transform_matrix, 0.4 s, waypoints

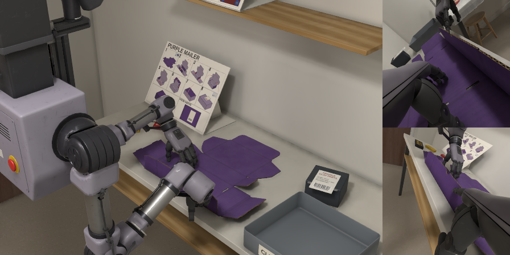R 409 -159 791, -3 13 -99, 75 66 6, 60, tips 16 18 108, 30 144 97, 5 43 74, -11 40 66, -27 38 60. L 578 94 776, 1 -1 -100, 2 100 -1, 90, tips 17 6 124, 25 -99 125, 5 -99 125, -15 -99 122, -38 -93 108. Base. Camera -499 -1139 1872, 59 64 -50, 73 -69 -2
right matrix: -0.661 0.750 -0.027 0.409 0.742 0.658 0.126 -0.159 0.112 0.063 -0.992 0.791; gripper: 0.060; thumb: 0.016 0.018 0.108; index: 0.030 0.144 0.097; middle: 0.005 0.043 0.074; ring: -0.011 0.040 0.066; little: -0.027 0.038 0.060
left matrix: -1.000 0.020 0.015 0.578 0.020 1.000 -0.015 0.094 -0.015 -0.014 -1.000 0.776; gripper: 0.090; thumb: 0.017 0.006 0.124; index: 0.025 -0.099 0.125; middle: 0.005 -0.099 0.125; ring: -0.015 -0.099 0.122; little: -0.038 -0.093 0.108
base: 0.000 0.000 0.000

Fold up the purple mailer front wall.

right matrix: -0.466 0.822 -0.326 0.435 0.844 0.524 0.115 -0.160 0.266 -0.222 -0.938 0.808; gripper: 0.063; thumb: 0.016 0.019 0.109; index: 0.032 0.151 0.087; middle: 0.005 0.044 0.074
left matrix: -0.999 0.036 0.000 0.572 0.036 0.999 -0.017 0.095 -0.001 -0.017 -1.000 0.762; gripper: 0.075; thumb: 0.009 0.001 0.124; index: 0.025 -0.098 0.125; middle: 0.005 -0.099 0.126; ring: -0.016 -0.098 0.122; little: -0.038 -0.097 0.105
